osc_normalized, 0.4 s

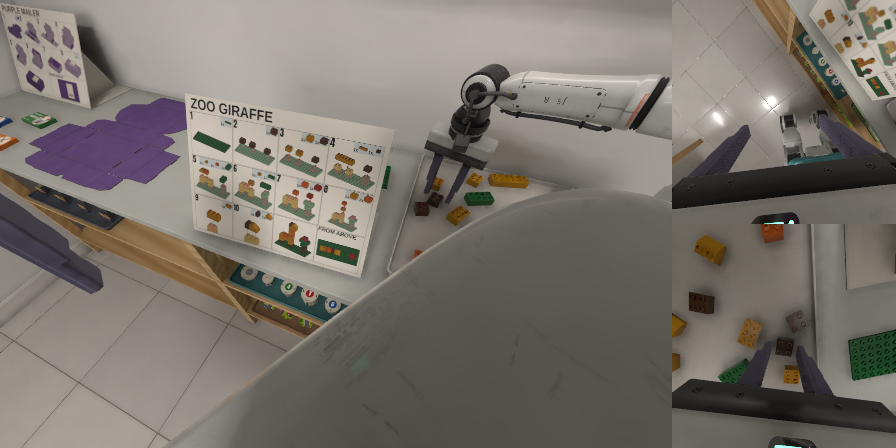R 342 -536 40, 0 0 -100, 96 27 0, 46. L 346 138 295, 0 0 -100, 0 -100 0, 128. Base. Head -37 52. Camera 130 -46 499, 49 -37 -78, -60 -80 0

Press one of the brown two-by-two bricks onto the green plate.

[0.000, 0.000, -0.078, 0.000, 0.000, 0.000, 0.28, 0.000, 0.000, 0.000, 0.000, 0.000, 0.000, -1.00, 0.000, 0.000, 0.000, 0.000, 0.000]
